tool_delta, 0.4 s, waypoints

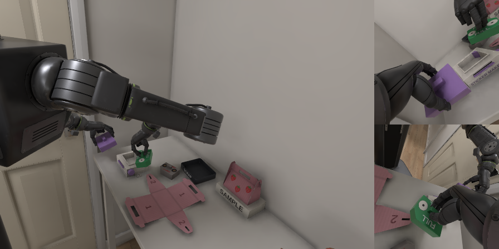R -143 515 792, 19 97 13, -98 20 -3, 7, tips 12 29 104, 19 49 105, 5 49 105, -9 35 47, -18 35 43. L -340 525 903, 28 94 20, -76 34 -55, 69, tips 12 2 104, 20 -80 105, 5 -80 105, -9 -36 47, -19 -35 43. Base. Camera 639, 4 42 91, 100 -9 0

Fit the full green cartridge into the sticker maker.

R435555493487491441493t502513495i499493498m499494497r500500500l501499501 L501500500500500500485t503459495i500522500m499521497r500500500l501501500 B500500500
